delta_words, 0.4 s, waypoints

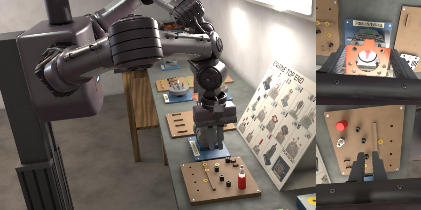R 112 502 894, 0 100 0, -100 0 -8, 12. L 92 431 1123, -10 99 -1, -8 0 100, 75. Base. Camera 630, -4 38 93, 99 11 0

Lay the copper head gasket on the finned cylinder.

R right 0 L right 3 down 3 tipleft 1 close 4 B500500500
